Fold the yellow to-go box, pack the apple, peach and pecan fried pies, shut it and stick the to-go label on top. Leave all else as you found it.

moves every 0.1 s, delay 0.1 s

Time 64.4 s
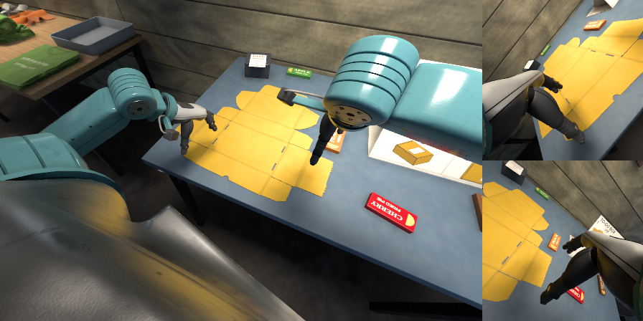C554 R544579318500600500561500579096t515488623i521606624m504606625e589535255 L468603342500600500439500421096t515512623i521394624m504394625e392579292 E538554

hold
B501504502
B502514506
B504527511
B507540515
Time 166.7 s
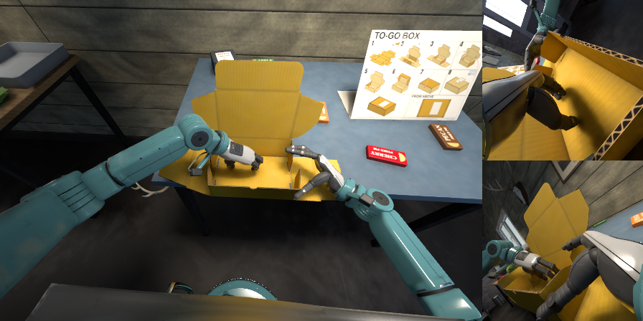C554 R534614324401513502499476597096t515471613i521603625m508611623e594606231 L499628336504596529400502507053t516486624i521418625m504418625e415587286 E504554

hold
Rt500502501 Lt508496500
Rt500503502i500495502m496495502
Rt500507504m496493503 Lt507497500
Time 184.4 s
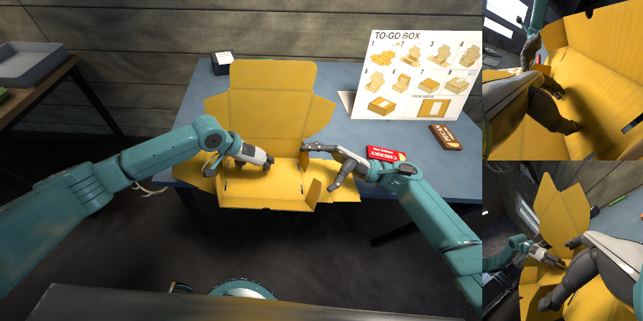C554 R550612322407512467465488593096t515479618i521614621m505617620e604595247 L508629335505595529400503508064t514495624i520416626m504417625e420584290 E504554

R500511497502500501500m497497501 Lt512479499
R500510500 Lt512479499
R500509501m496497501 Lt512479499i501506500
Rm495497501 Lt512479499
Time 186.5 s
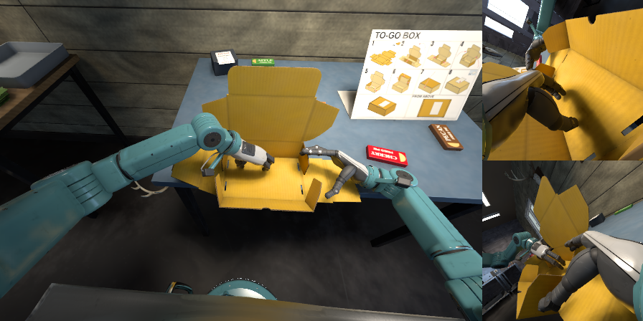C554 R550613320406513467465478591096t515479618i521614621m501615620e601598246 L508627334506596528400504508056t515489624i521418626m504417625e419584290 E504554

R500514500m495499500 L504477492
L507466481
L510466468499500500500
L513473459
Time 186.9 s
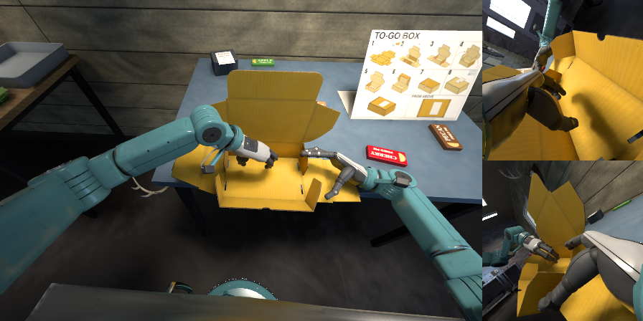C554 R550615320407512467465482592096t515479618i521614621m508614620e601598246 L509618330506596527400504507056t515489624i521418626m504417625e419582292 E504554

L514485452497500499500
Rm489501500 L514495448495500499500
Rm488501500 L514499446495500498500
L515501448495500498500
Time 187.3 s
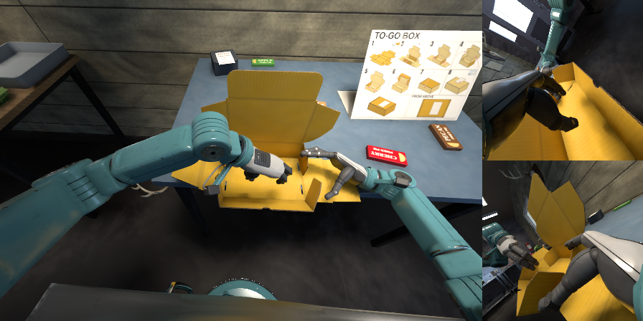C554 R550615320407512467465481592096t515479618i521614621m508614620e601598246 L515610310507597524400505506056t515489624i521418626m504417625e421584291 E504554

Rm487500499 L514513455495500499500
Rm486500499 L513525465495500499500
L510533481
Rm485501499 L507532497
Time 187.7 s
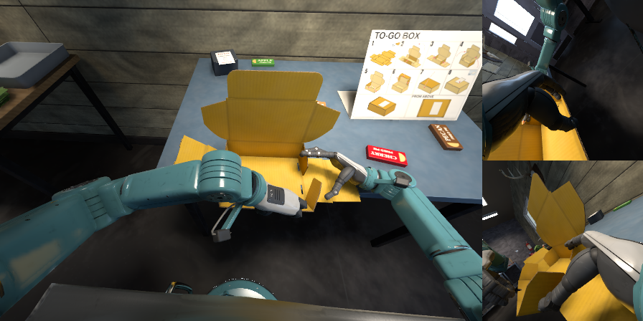C554 R550615320407512467465481592096t515479618i521614621m508615620e601598246 L521615290509598518400508506056t515489624i521418626m504417625e425592285 E504554

L505517511501500500500
Rm484500499 L503500520504500499500
R501509502493501498500 L501491521505500499500
R500509502493502498500m483500498 L500491519505500500500
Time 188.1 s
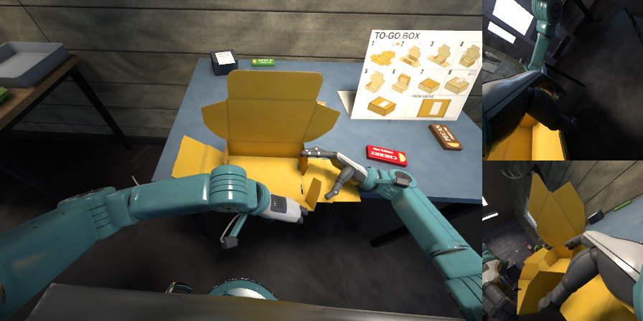C554 R550615320407512467465481592096t515479618i521614621m507615620e601598246 L523622292509598519401509506056t515489624i521418626m504417625e426594283 E504554

R498510501493505499500 L501493517504500500500
R495510500493510499500 L501494516504500500500m499501500
R492510500493514498500m484500499 L501496515505500500500
R492511500493516498500m484500499 L501497513505500500500
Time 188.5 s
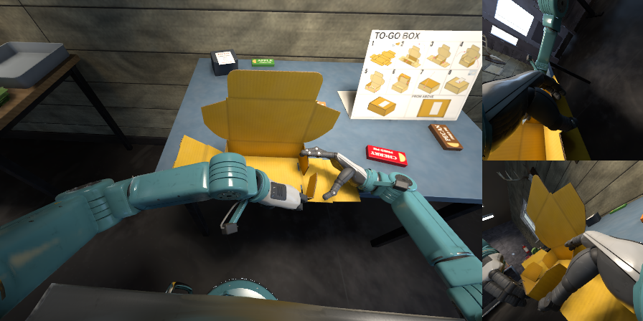C554 R548615320404512473471481594096t515479618i521614621m505615620e601599242 L523619299510596526401508507056t515489624i521418626m505417625e426591286 E504554

R492511500492516499500m483500499 L501499509
R492510501492516500500
R493510501493513500500
R495511501493511500500m484497500 Lm499499500
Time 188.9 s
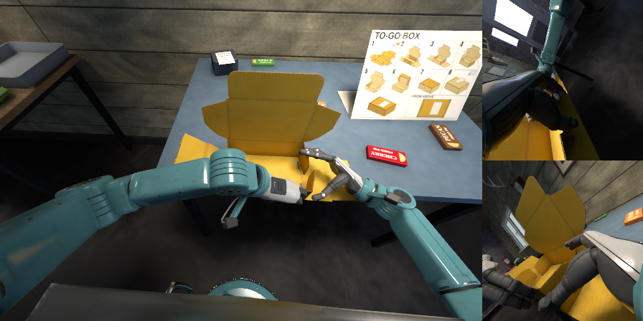C554 R544615320401513495493481598096t515479618i521614621m504618619e600602230 L524618303510595530401508507056t515489624i521418626m504418625e426590287 E504554

R498511501m485496500
hold
Rm485495500
Rm486494500
R501511502493502501500t500502501i500498500m493494502 L500500502
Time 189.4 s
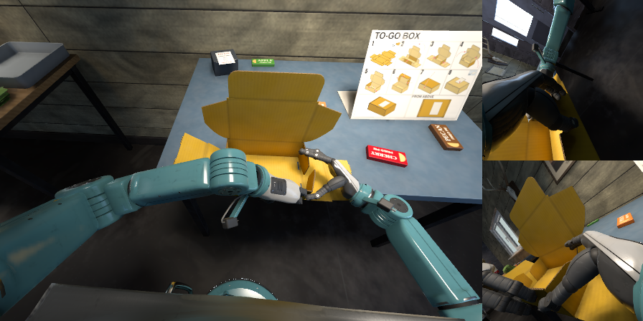C554 R543615320401513504501481598096t515479618i521614621m504618619e598603225 L524618303510595530401508507056t515489624i521418626m504418625e426590287 E504554

R500511503493504501500i500496501m498497501 L500500504
R498510503493506501500t500506502i500494501m499497501 L501501506
Rt500510503i500495501m497496501 L501501505m500499501
R500507501494502501500t500510503i500497500m495496501 L500499502
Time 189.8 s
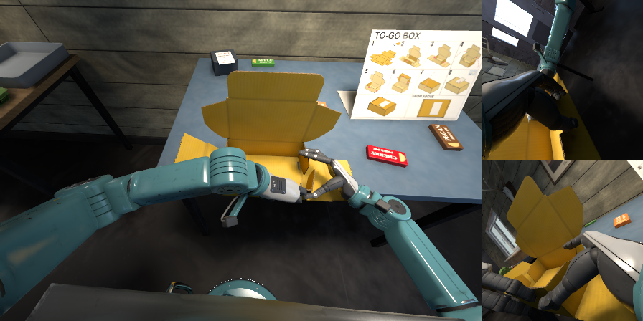C554 R542615321401513508506482598096t515481619i520607624m509615620e597604224 L524618303510595530401508508056t515489624i521418626m504418625e426590287 E504554

Rt500506502i500495501 L499495496
Rt500503501 L498488491
Rt500500501i501500500m493497502 L494473494
Rt500498500i501504499 L488461503m500500499
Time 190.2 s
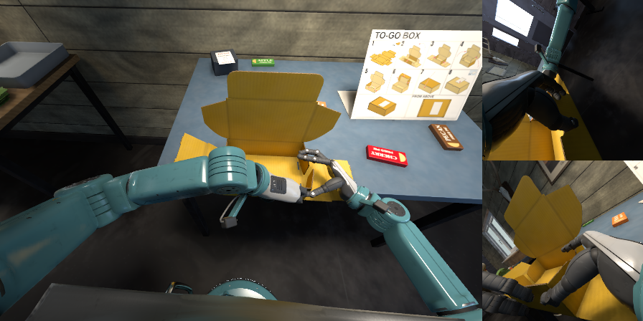C554 R542616321401513509507483598096t515487621i520596627m511614620e597604223 L523615302510595530401508507056t515489624i521418626m504417626e426590287 E504554

Rt501498499i501506498m493498501 L478462514500501498500
Rt501499499i500506498m493498501 L469470523501502496500
Rt500499499 L461479530502503493500
Rt500499500i500505499 L458487533503505490500
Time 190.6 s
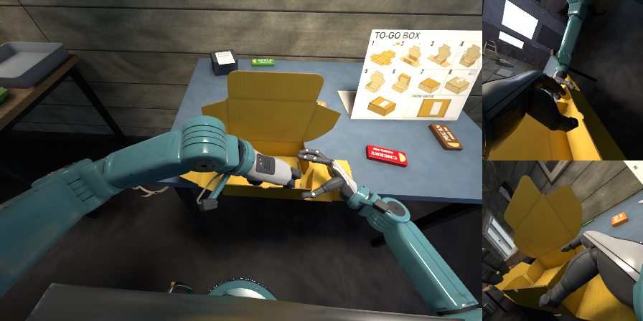C554 R542616321401513509507483598096t515483620i521597627m511615620e597604223 L514600306513594531401511509056t515489624i521418626m504417625e418582291 E504554

Rm493498501 L457491535504506488500
Ri500505499 L457492536504506488500
L457491536504506488500
Rt500501500 L457492535504506488500
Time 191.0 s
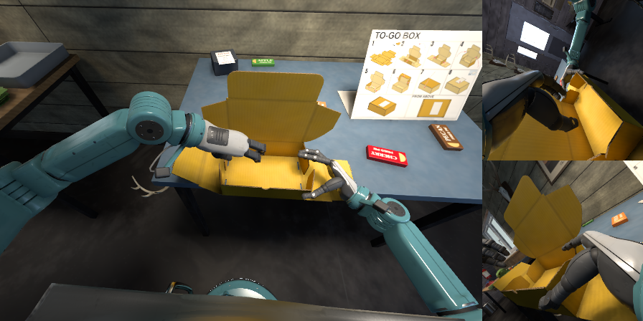C554 R542616321401513509507483598096t515481619i521602625m511615620e597604223 L497594321531589534405526517056t515489624i521418626m504417625e397576283 E504554

L455494531504506488500
L452499525504506488500
L449506516504506488500
L447512508504506488500
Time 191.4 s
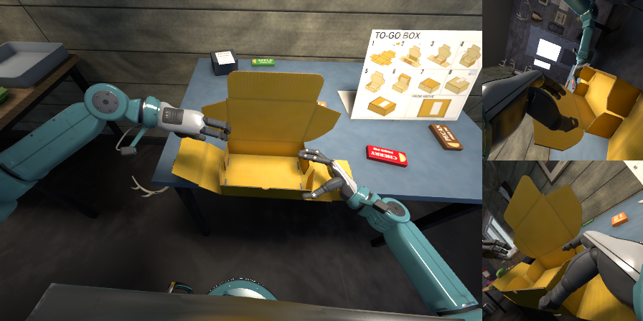C554 R542616321401513509507483598096t515481619i521601626m511615620e597604223 L477591333549580536413541527056t515489624i521418626m504417625e387575274 E504554

L447514504504506488500
L448516503504506488500
L453525503504506489500
L459534503503505491500
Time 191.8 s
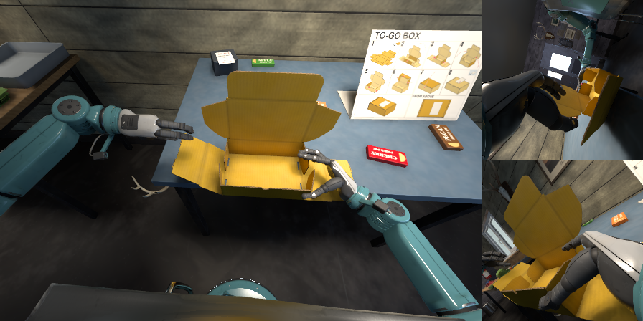C554 R542616321401513509507483598096t515481619i521601626m511615620e597604223 L455596336565567536424554537056t515489624i521418626m504417625e383579265 E504554

L472543502501503495500
L488546501500502498500e513512505
L509539499e513511504
L524526499
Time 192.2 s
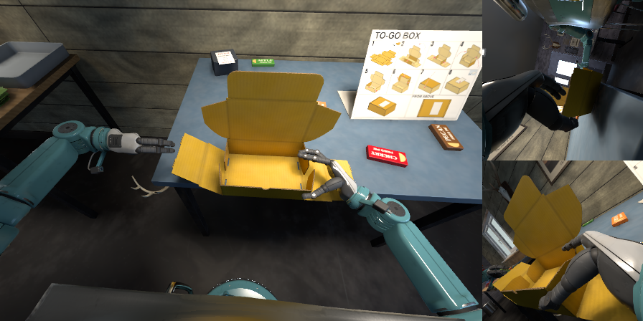C554 R542615321401513509507483598096t515481619i521601626m511615620e597604223 L442612336573559535432560542056t515489624i521418626m504417625e388584265 E504554

L520514499
L509505499
hold
hold
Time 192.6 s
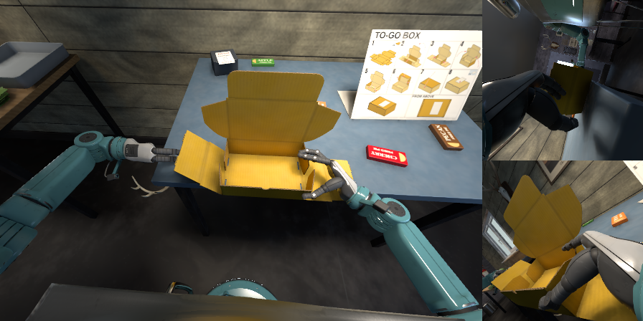C554 R542616321401513509507484598096t515481619i521601626m511615620e597604223 L449619336573559534432560542056t515489624i521418626m504417625e392588266 E504554

R501508501493500501500 L500494510497500501500
R501509501491501501500e511493503 L501488519494500501500
R501509502491501501500e510494502 L502488523493500500500
R501509501e506497502 L502493521493500500500
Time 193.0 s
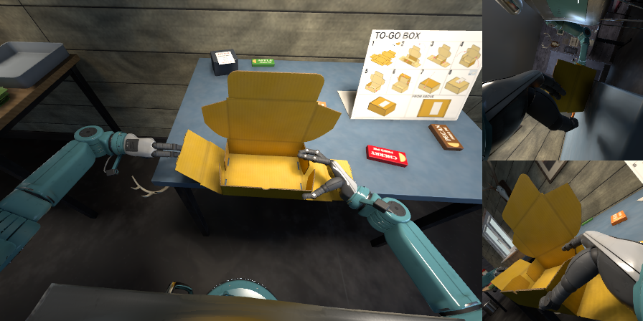C554 R542616321401513509507486599096t514481619i521601626m514616620e599603224 L449616340572561532431561540056t515489624i521418626m504417625e393586270 E504554

L502497513
hold
hold
L500501501
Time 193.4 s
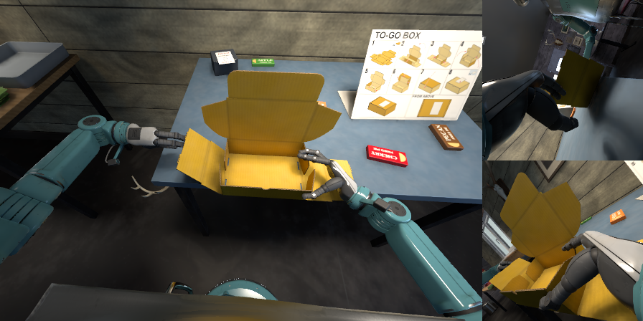C554 R542616321401513509508487599096t514481619i521601626m515616620e600602224 L449614345573563528431563536056t515489624i521418626m504417625e396584276 E504554

L501500501499500501500
R499509502494503501500 L506495501498500501500
R498510502494505501500 L512489501496500500500
R498510501494504501500 L520483500494500500500
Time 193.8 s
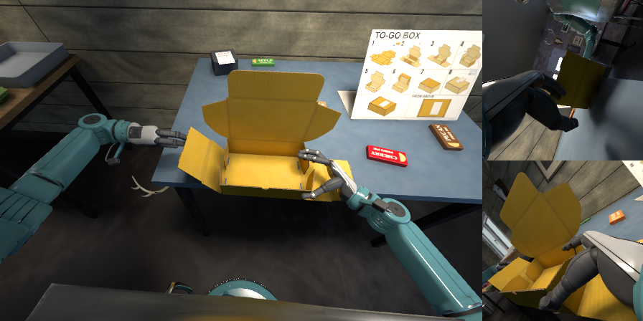C554 R542616321402513511510487599096t514481619i521601626m515616620e599602223 L451612345572564527431563535056t515489624i521418626m504417625e396584276 E504554

L527480499493500500500
L531482498492500500500
L533486498491500500500e504498505
L534492499492500501500
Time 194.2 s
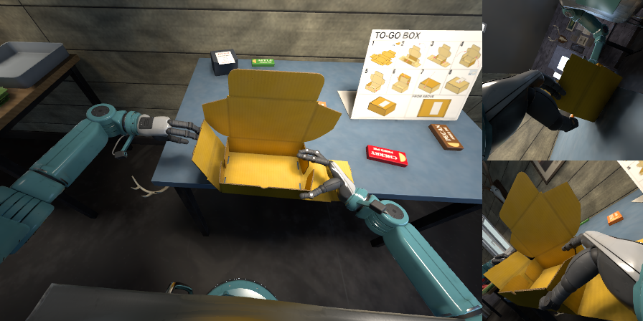C554 R541616321402514514512487598096t515481619i521601626m516617619e599603222 L462605344572567520431567528056t515489624i521418626m504418625e397584276 E504554

L535496498493500501500
R498509501 L535503498496500500500
L534508499
L530512499m501497501
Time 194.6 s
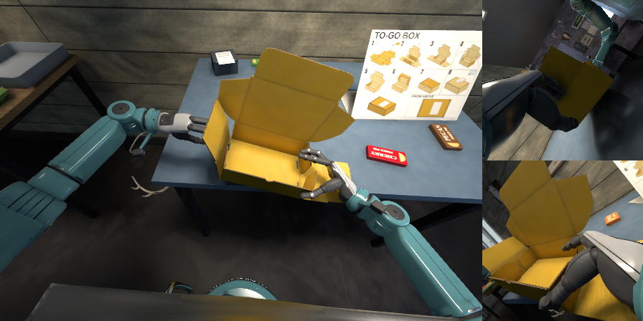C554 R542617321402514515513487598096t514481619i521601626m516618619e599603222 L476604343572568514430568522055t515489624i521418626m504419625e400585279 E504554

L526515499
L525520498i501495500
L525523497m500497501
L519518497i502491501
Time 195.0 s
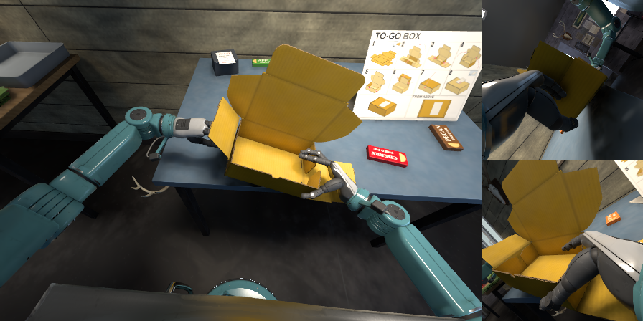C554 R543617321402515515513488598096t513481619i521601626m514618619e599603222 L485608343573567515432570522052t515489624i520424625m504419625e407588280 E504554

Rt502500500 Li502489501m500495501
L510508498500501503500i502488501
Li502486501m500494500
Rt501502501i500501500 L509508497i503485501
Rt501503501 L503513499502502504500i503484501m500493500
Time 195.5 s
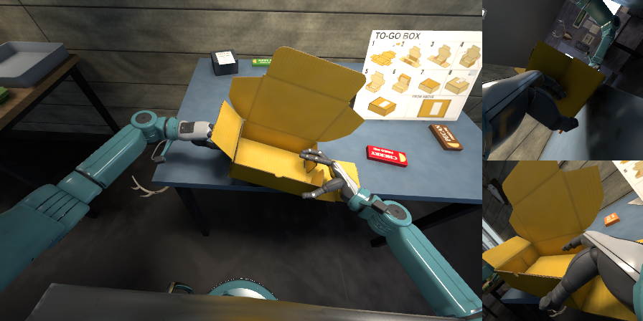C554 R543617322402515515513487598096t514481618i521601626m514618619e600602222 L486610343573567515432570521052t515489624i520424624m504420625e409589280 E504554

R493508500m491495503 L497519501503504504500i503483501
R491507501 L494522502504504504500i503484500
R490507501t501500500 L492522502504504504500i503485500e503497505
R490507501t501499500 L491520503505504504500m500499500e503495507
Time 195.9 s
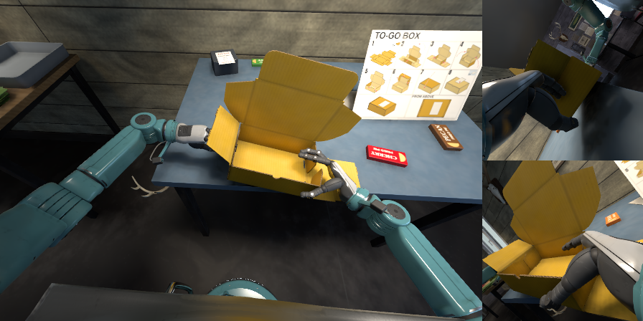C554 R542616322402515515513487598096t514483619i521602625m514618619e599602222 L483615343572568515431568526058t515489624i521417626m504415625e410589281 E504554

R491508501i500501500 L489517504505504504500
R493508500t501499500 L483511504i501493499m500501500
L475506505i500496499m500502500
L465503507i499499499m500503500
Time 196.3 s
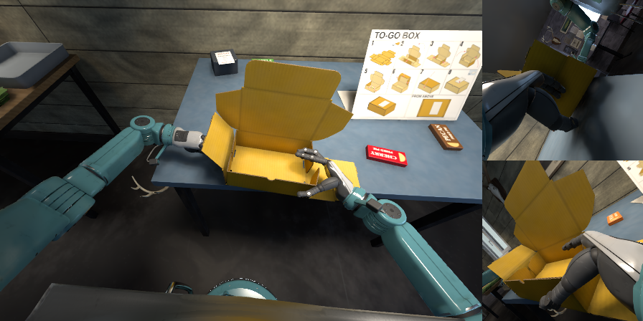C554 R540616322402515515513487598096t514482619i521603625m514617619e599603222 L477622344570570515430563533062t515489624i523410626m504414625e411588283 E504554

R499508500495500503500 L458502507i498508500m500503500
L453502508i498509500
L450500509i499508501
Rm491497502 L451494506499501501500i500504500
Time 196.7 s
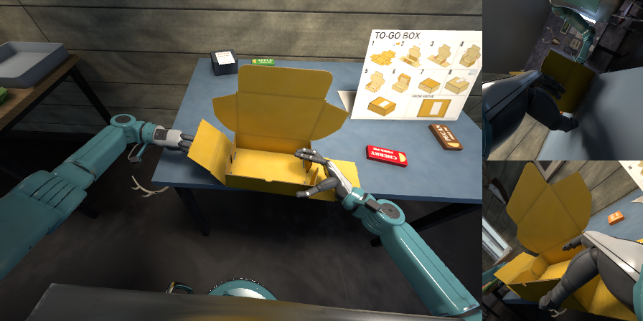C554 R539616322402515515513487598096t515481619i521602625m513617619e598603222 L460622347570570515430563533058t515489624i522413625m504418625e408584285 E504554

L456484504497501502500i500502500
L473468505496500502500
L495456508496500502500e480486496
L518457508496500502500
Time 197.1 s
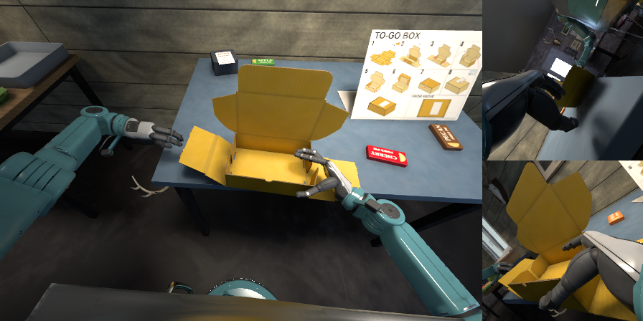C554 R539616322402515515513487598096t515481619i521602625m513617619e598603222 L443615349569571513429563531056t515489624i521418625m504418625e405576289 E504554

L534466507496500501500
L545480505496500501500
L549491504497499501500
L545497504497499501500
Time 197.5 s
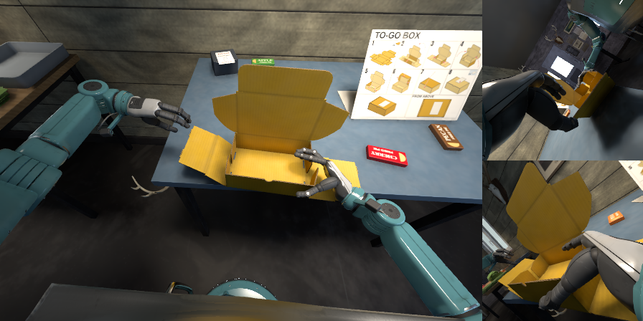C554 R539616322402515515513487598096t515481619i521602625m513617619e598603222 L455600351567574508427563528056t515489624i521418625m504418625e402574289 E504554

L536498503497500501500
L521499502498500500500
hold
hold
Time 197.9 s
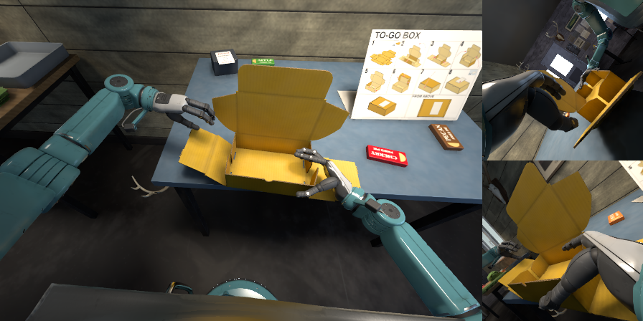C554 R539616322402515515513487598096t515481619i521602625m513617619e598603222 L470599352566575506426563525056t515489624i521418625m504418625e408576291 E504554

hold
hold
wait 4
L503505502501498506500
L506508503503497511500e493494499
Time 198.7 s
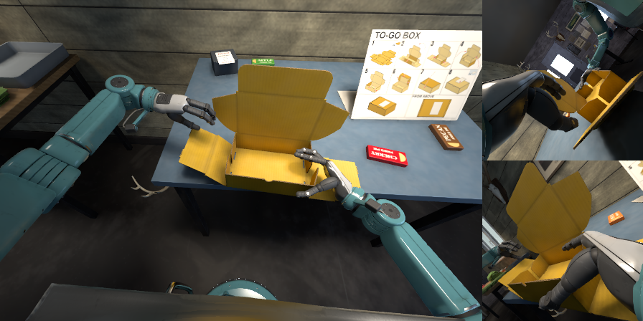C554 R539616322402515515513487598096t515481619i521602625m513617619e599603222 L470599352566575506426563525056t515489624i521418625m504418625e408576291 E504554

L507508503503497513500
L507508503503496514500
L507508502504496514500
L506506503504497512500
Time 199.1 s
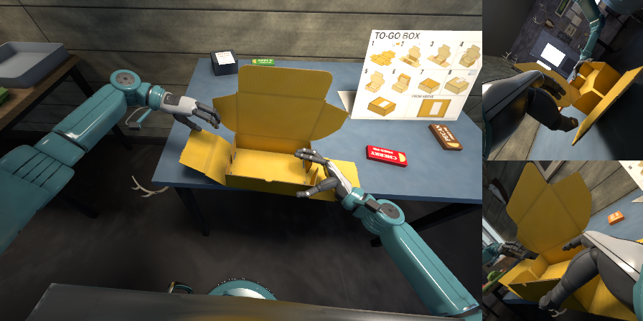C554 R539616322402515515513487598096t515481619i521602625m513617619e598603223 L472603354551585512415547523056t515489624i521418625m504418625e405574291 E504554

L505504508502498507500
L505501513
R501507500494497503500 L504501515500500501500
R503506500494494503500 L503500514
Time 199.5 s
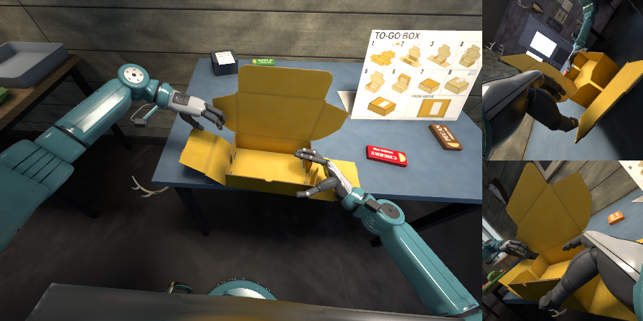C554 R539616322402515515513487598096t515481619i521602625m513617619e598603223 L474605357540590517410537522056t515489624i521418625m504418625e407572293 E504554

R504505501495493503500 L502500509
R504505502495493502500 L500500503
R503506501 L497500494
L492499487
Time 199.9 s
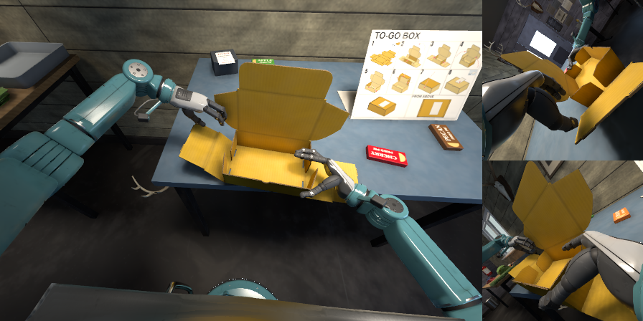C554 R540616321401515505504488599096t515481619i521602625m512615620e600602226 L475604360540590517409536522056t515489624i521418625m504418625e410571295 E504554

L477494484
L461492484500500499500
L450497486502502493500e468501478
L447507490505505488500e476505479
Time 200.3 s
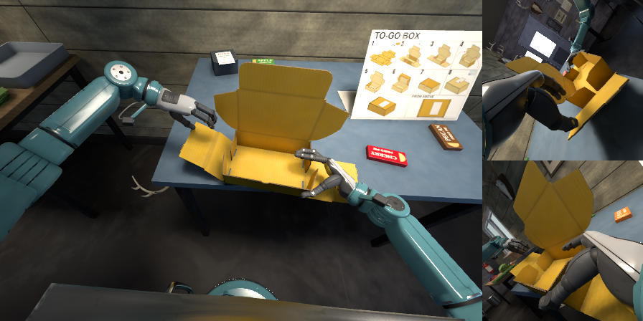C554 R541616321401515504503488599096t515481619i521602625m512615621e601602226 L465602354540590517409536522056t515489624i521418625m504418625e400572289 E504554

L450520495507505485500e489510485
L458530498507505485500
L478536501506505487500
L498538504505504489500
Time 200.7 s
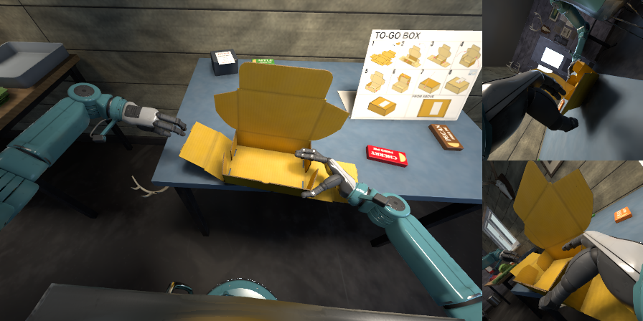C554 R541615321401515505503488599096t515481619i521602625m512615621e601601226 L445608350558578522420551532056t515489624i521418625m504418625e394575282 E504554

L511536505504503491500
L521522504503503494500
L526509502502502496500
L517502501
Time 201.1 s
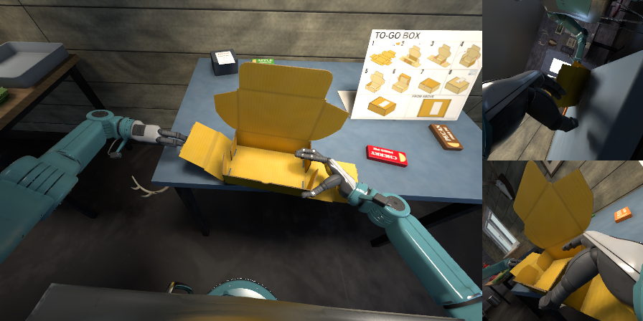C554 R541615321401515504503488599096t515481619i521602625m512615621e601601226 L448621351570567523430559539056t515489624i521418625m504418625e407579289 E504554

L506501501
hold
hold
L482499501t500503500i500497500m500496500
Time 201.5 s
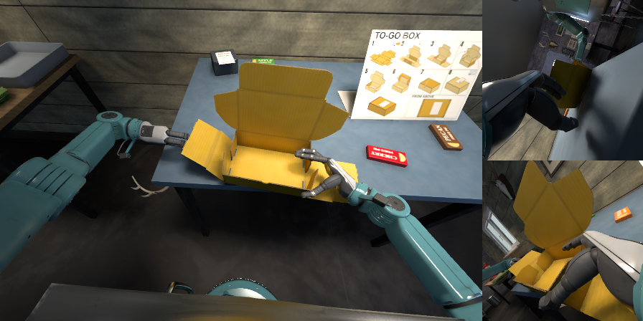C554 R541615321401515504503488599096t515481619i521602625m512615621e601602226 L452621352571566524431560540056t515489624i521418625m504418625e409580289 E504554

L465495500t500509500i500491500m500490500
L469482498t500514500i500486500m500486500
L483470496t500515500i500487500m500486500
L493463494i500490500e467498479
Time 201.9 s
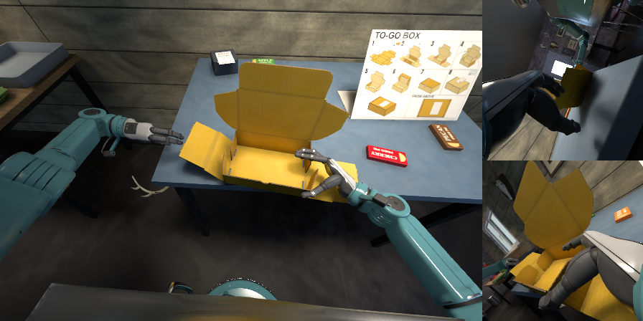C554 R541615321401515504503488599096t515481619i521602625m512615621e601601226 L442616351571566524431560540078t515499625i521407626m504407626e406577289 E504554

L500456493i500495500
L511454490500500501500
L525460488499498505500
L538471486498497508500m500499500
